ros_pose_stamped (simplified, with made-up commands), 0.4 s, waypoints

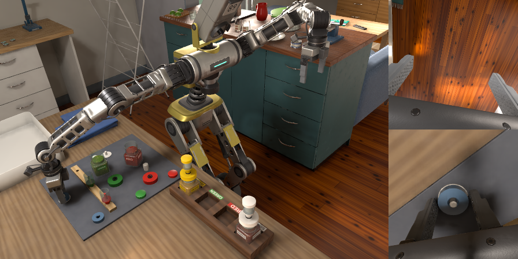R 38 -781 29, 0 0 -100, -92 38 0, 48. L 475 141 331, 0 0 -100, 0 100 0, 110. Base. Camera 1089 -933 894, -66 51 -56, 65 76 -8
right_pose: {position: {x: 0.0379, y: -0.7814, z: 0.0289}, orientation: {x: 0.555, y: -0.832, z: 0.001, w: 0.002}}
right_gripper: {position: 0.0477}
left_pose: {position: {x: 0.4748, y: 0.1409, z: 0.3315}, orientation: {x: 0.000, y: 1.000, z: 0.000, w: 0.000}}
left_gripper: {position: 0.1100}
base: {forward: 0.0000, left: 0.0000, turn_left: 0.000}

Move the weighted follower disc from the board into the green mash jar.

right_pose: {position: {x: 0.0386, y: -0.7816, z: 0.0367}, orientation: {x: 0.555, y: -0.832, z: 0.002, w: 0.002}}
right_gripper: {position: 0.0077}
base: {forward: -0.0002, left: 0.0000, turn_left: 0.000}
